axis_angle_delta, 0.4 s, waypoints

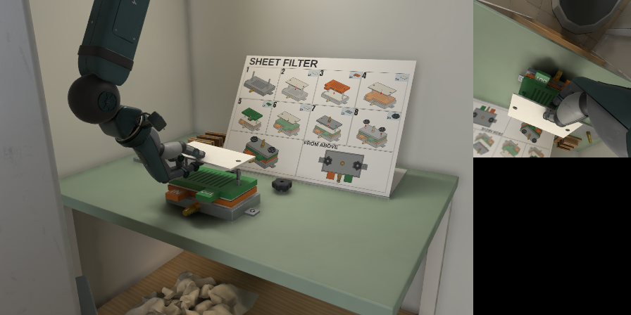R 190 -379 106, 23 -96 -13, 14 17 -97, 0, tips 15 41 124, 16 55 125, 7 45 63. Base. Camera -528 -105 361, 85 -42 -32, -45 -89 -2

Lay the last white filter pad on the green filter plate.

position: 0.2 -0.1 -1.4; rotation: -0.11 0.63 -0.77 0.1; thumb: 0.1 1.3 -0.4; index: 0.2 -1.2 -0.5; middle: 0.0 0.0 0.0
base: 0.1 0.0 0.0
